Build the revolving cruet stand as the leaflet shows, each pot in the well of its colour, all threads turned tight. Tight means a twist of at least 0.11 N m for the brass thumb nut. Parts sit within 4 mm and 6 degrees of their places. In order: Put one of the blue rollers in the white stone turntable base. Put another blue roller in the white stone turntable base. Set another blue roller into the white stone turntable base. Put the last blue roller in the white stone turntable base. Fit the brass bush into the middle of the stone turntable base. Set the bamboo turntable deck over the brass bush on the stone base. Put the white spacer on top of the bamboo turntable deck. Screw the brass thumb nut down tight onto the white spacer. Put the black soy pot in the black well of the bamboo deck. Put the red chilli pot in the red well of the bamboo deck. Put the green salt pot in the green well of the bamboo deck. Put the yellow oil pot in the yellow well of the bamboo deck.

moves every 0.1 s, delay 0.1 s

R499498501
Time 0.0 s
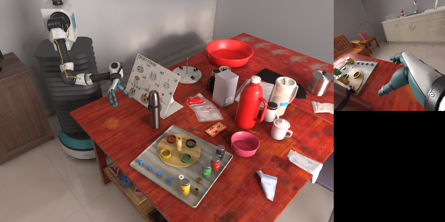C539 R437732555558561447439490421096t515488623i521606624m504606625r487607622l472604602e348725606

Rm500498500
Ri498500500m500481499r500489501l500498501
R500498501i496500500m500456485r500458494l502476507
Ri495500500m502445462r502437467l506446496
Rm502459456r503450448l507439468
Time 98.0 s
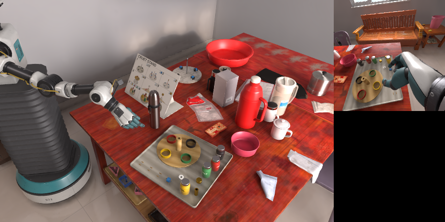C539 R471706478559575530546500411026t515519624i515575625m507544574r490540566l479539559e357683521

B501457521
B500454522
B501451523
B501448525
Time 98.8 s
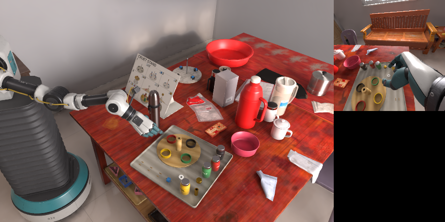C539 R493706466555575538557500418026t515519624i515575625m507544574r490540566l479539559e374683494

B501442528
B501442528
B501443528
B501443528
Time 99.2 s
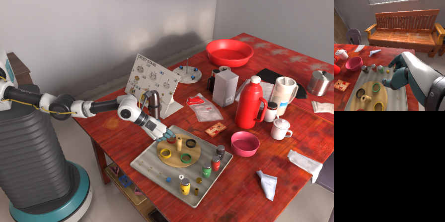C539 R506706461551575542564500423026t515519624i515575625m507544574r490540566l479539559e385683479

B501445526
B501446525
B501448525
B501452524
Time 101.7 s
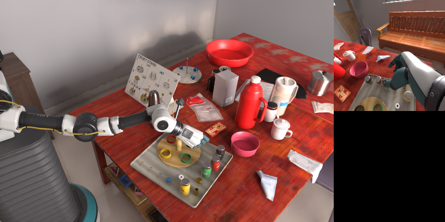C539 R539706453542575551577500436026t515519624i515575625m507544574r490540566l479539559e419683446

R475533493
R471538493500499500500
R468543493
R467543493
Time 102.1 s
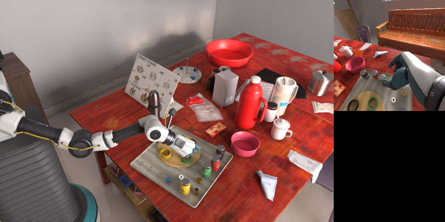C539 R530719450542575551577500437026t515518624i515575625m507544574r490540566l479539559e412700439

R468543492499499501500
R469543492
R469544492
R468544492500499500500
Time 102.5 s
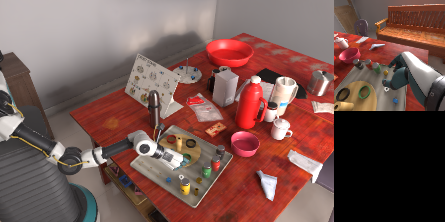C539 R518737447541576551578500437026t515518624i515575625m507544574r490540566l479539559e400715429

R468544492
R469543492500499500500
R470542493500499501500
R473537494
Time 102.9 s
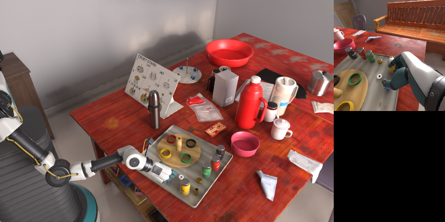C539 R504758444540576551579500438026t515518624i515575625m507544574r490540566l479539559e385726419

R478529495500499500500
R484520496
R491510498
hold
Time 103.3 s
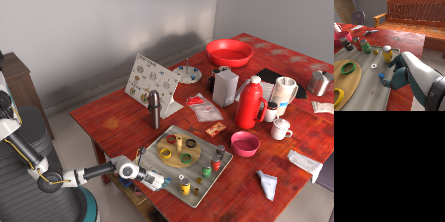C539 R498767442540576551579500439026t515518624i515575625m507544574r490540566l479539559e380729417

hold
hold
R504505506499500501500
R508512510
R510517514
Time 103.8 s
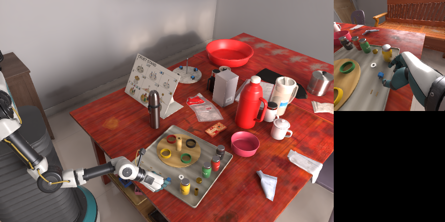C539 R498768442539577551579500439026t515518624i515575625m507544574r490540566l479539559e380729418

R508516513
R506514512
R505510509
R503505505
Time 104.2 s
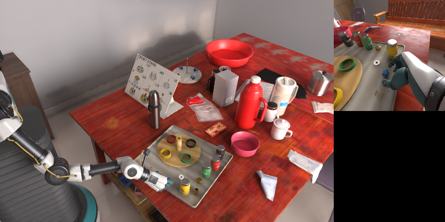C539 R502775447539577551579500439026t515518624i515575625m507544574r490540566l479539559e384729427

hold
hold
hold
Rt500505500i500495500
hold
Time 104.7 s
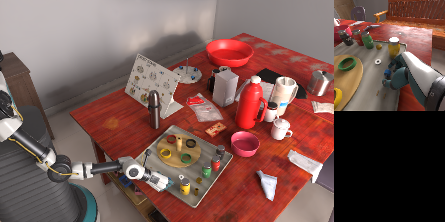C539 R503777449539577551579500439026t515518624i515575625m507544574r490540566l479539559e385728429

Rt500505500i500495500
Rt500504500i500495500
Rt500504500i500495500
Rt500504500i500498500
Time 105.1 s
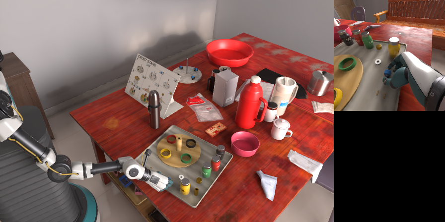C539 R503777449539577551579500439018t515524625i515569625m507544574r490540566l479539559e385728429

Rt500503499i501497499
Rt500507498i501493498m500500497r500500497l500501498
Rt500506498l501500497
R499496500t500507499i500492499m500500497r500500497l501500497
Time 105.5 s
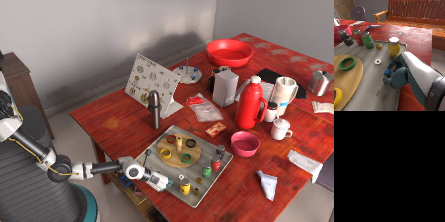C539 R503777449539577551579500439016t515525624i515568625m507544572r490540564l479539558e385728429

R498488500i501493499m500500497r500500497l501500498
R499477501m500500497r500500497l500500498
R501463506500505500500m500500497r500500497l500500498
R503452512499510500500
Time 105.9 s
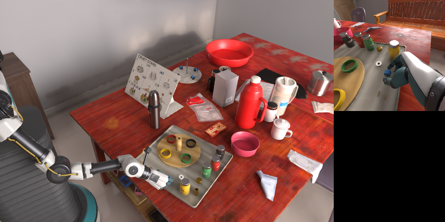C539 R503772449539577551579500439016t515525624i515568626m507544568r491540561l479539555e385729428

R505444518499515501500m500500497r500501498l500501498
R506441521499518501500
R507440522499520501500
R507440522499520501500t501507498r499501499l500501499
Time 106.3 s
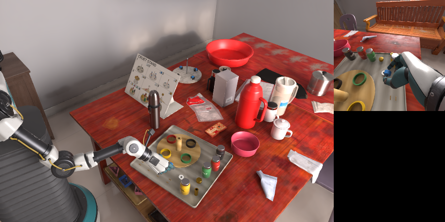C539 R506751455548578541564500423016t515525624i515568626m507544565r491541558l479540553e388727434

R507441522499520501500
R507441522499519501500
R507441522499519501500
R507441522499519501500
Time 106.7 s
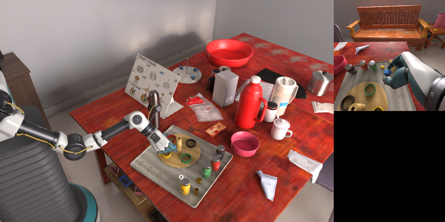C539 R510728463556579526542500409016t515525624i515568626m507544565r490541558l478541552e397719451

R507441522500519501500
R507446521500518501500
R505456516500514501500
R503469511499510501500
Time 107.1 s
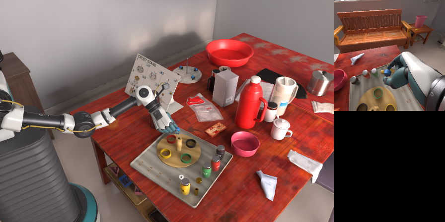C539 R513707471559580511518501402016t515525624i515568626m507544565r490541558l478541552e407700468

R500483505
R499493502500502500500
hold
hold
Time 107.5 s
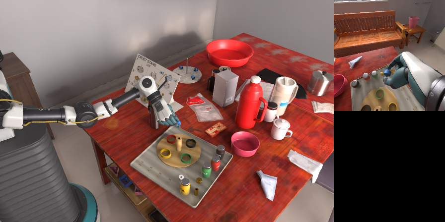C539 R514701472559580507511500401016t515525624i515568626m507544565r490541558l478541552e410689472

hold
B500502500
B501508498
B502516496
Rt502507499i500493498r500501500 B503525493
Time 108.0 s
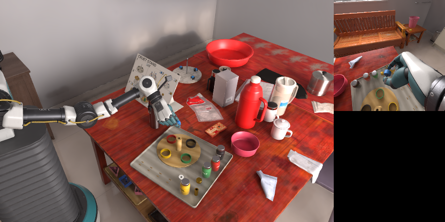C539 R514702473559580507511501401016t515525624i515568626m507544565r490541558l478541552e409689473

B503534492
B504542489
B505549488
R498497500 B507554486
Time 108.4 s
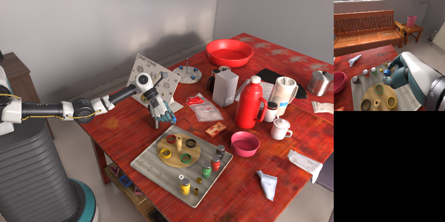C539 R508702480559580505508500400016t517525624i515567625m507544565r490542558l478541552e403689483

B507560485
B508565483
B508570483
Rt499507499 B508572482
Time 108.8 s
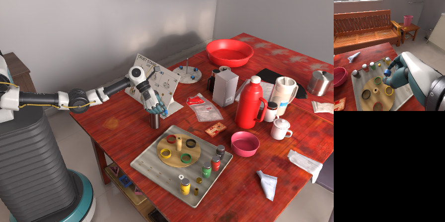C539 R498702494559580503504500400016t517525624i515567625m507544565r490542558l478541552e393689501

B508573482
B509574481
B509573481
B508571482
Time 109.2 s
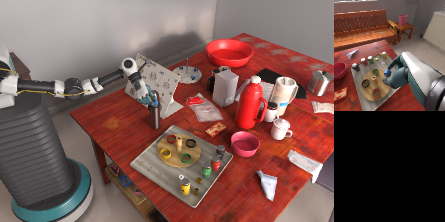C539 R485701512560580500499500400016t516524624i515567625m507544565r490542558l478541552e382689524

B507568483
B507566483
B507561484
B507555486
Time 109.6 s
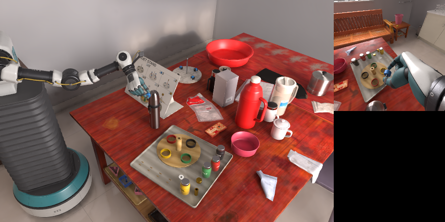C539 R475701529559580497494500400016t516525624i515567625m507544565r490542558l478541552e372689547

B506549488
B504541490
B503533492
B503525493
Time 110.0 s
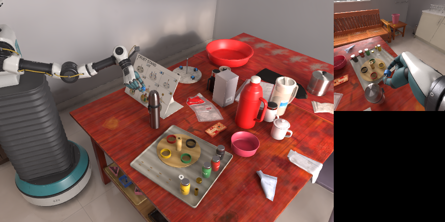C539 R468701542559580494490500400016t516525624i515567625m507544565r490542558l478541552e366689563

B502516495
B501508498
B502504499
B506505498
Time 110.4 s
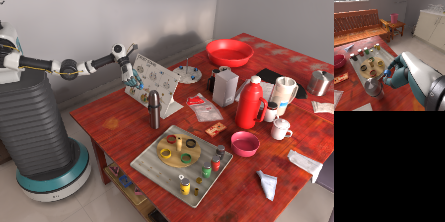C539 R466701547559580493489500401016t516525624i515567625m507544565r490542558l478541552e364689569

B511510496
B516515494
B521520491
B526524489
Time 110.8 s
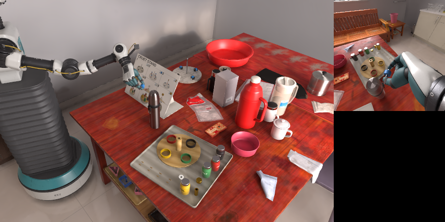C539 R468701548559580493488501401016t516525624i515567625m507544565r490542558l478541552e367689574

B531528487
B535531486
B539534485
B542537484
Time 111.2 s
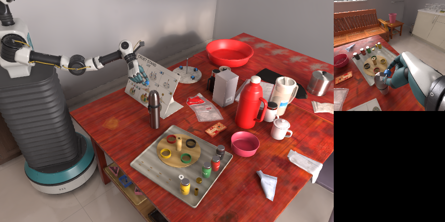C539 R475701558559580491484500401016t516525624i515567625m507544565r490542558l478541552e376689588

B544540482
B546541482
B549543481
B550544480
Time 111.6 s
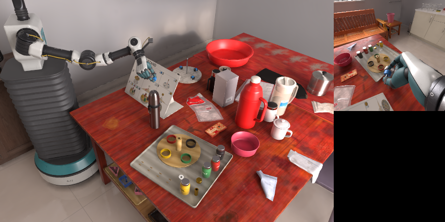C539 R485701569558580488479500402016t516525624i515567625m507544565r490542558l478541552e389689604

B550545480
B550545480
B549544480
B548542481
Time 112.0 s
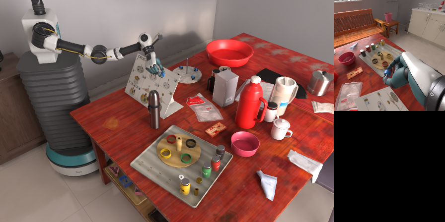C539 R496701579557580485474500404016t516525624i515567625m507544565r490542558l478541552e399689617

B546541482
B544539483
B541536484
B538534485
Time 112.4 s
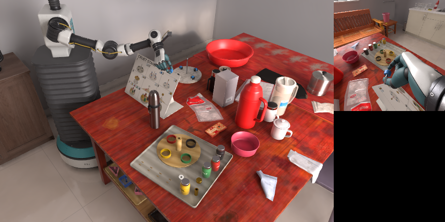C539 R508702589556580482469500405016t516525624i515567625m507544565r490542558l478541552e413689632

B533530486
B529527488
Rt499507499i501493499 B525523490
B520518492
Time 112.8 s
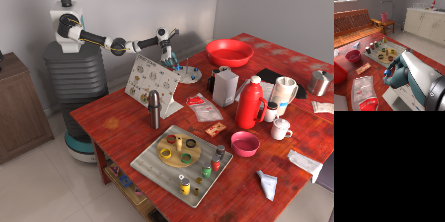C539 R517701596556580479465500406016t516525624i515567625m507544565r490542558l478541552e424690643

B515513494
B510509496
B505505498
B502504498
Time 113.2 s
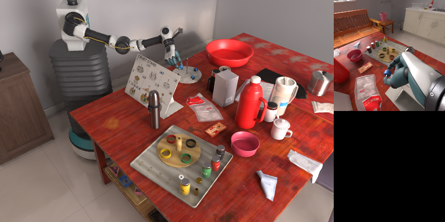C539 R522702600555580478463500407016t514525625i515567626m507544565r490542558l478541552e429690648

B503507496
B506513493
B509520489
B512526486
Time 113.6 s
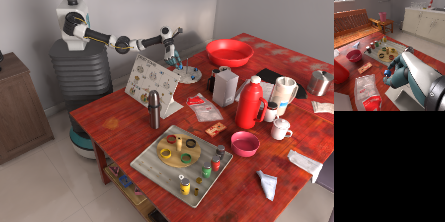C539 R521701599555580478462501408016t514525625i515567626m507544565r490542558l478541552e430689651

B515532483
B518537481
Rt501507498 B520542478
B522547475
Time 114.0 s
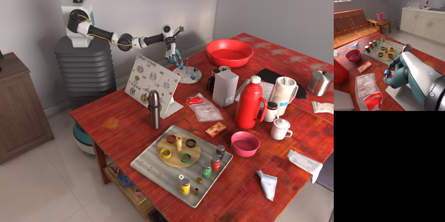C539 R522701606554580475458500409016t514525625i515567626m507544565r490542558l478541552e433689660

B525552472
B527556470
B529559468
B530563467
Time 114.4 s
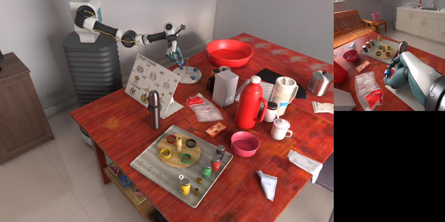C539 R523701613552580471451500413016t514525624i515568626m507544565r490542558l478541552e439689674

B531565466
B532566465
B533568463
B534569462
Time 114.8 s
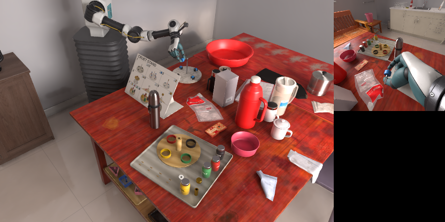C539 R526701623549580466443500418016t514525624i515568626m507544565r490542558l478541552e448689692

B534569462
B534569463
B533568464
B533568464
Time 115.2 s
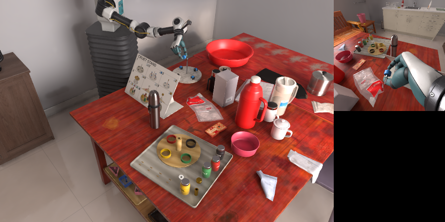C539 R529701633545580461434500425016t514525624i515568626m507544565r490542558l478541552e459689710

B531565465
Rt502507499 B530563466
B529559468
B527556470
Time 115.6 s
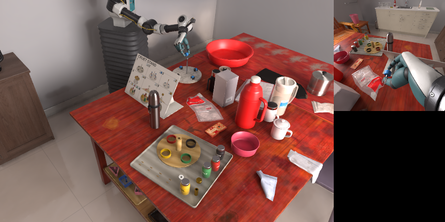C539 R534701643540580456426500433016t515525624i515568626m507544565r490542558l478541552e474689729

B525551473
B522546475
B520543477
B517538480
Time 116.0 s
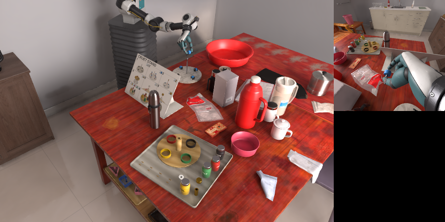C539 R538701649537580454422500438016t516525624i515568626m507544565r490542558l478541552e482689737

B514531484
B512526486
B509520489
B507514493
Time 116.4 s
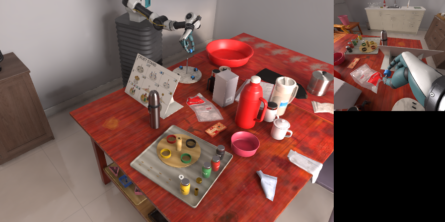C539 R541701654534580452418500442016t516525624i515568626m507544565r490542558l478541552e491690745

B503507497
hold
hold
hold
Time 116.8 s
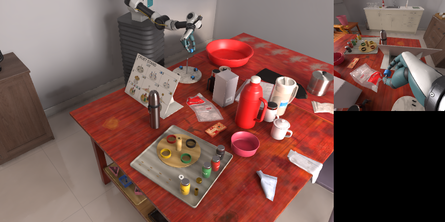C539 R542701655534580451418500443016t516525624i515568626m507544565r490542558l478541552e492690746

Rt499507499
hold
hold
hold
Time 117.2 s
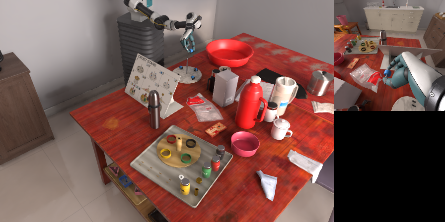C539 R542701655534580451418500443016t515525624i515568626m507544565r490542558l478541552e492689746

hold
hold
R496509509
R493521516500501500500
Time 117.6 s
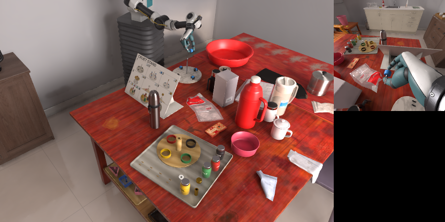C539 R542701655534580451418500443016t515525624i515568626m507544565r490542558l478541552e492689746

R489534524500502500500
R486539528
R484546531500502500500
R484546530500502500500
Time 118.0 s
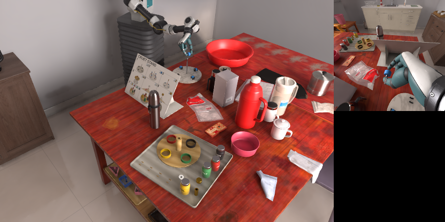C539 R538713662533580451417500445016t515525624i515568626m507544565r490542558l478541552e488703752

R484546530500503501500
R485545531500503501500
R485546531
R485546530500502500500
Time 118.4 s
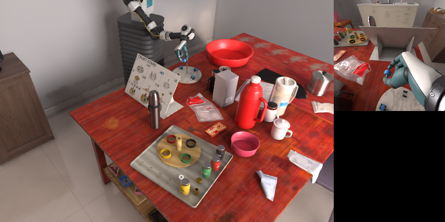C539 R532732674531581450415500447016t515525624i515568626m507544565r490542558l478541552e480718761

R484546530500502500500
R484546530500503500500t501507498
R485544528
R487542526501502500500
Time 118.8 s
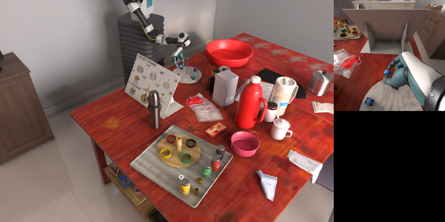C539 R526751685530581449414500450016t515525624i515568626m507544565r490542558l478541552e472728771

R491534518
R495524510500501500500
R498512504
hold
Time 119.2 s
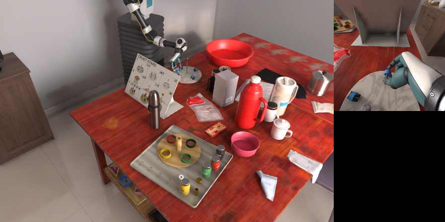C539 R522765692529581449413500452016t515525624i515568626m507544565r490542558l478541552e467733778

hold
hold
R500502502500501501500
R500506502500502501500
R500509502
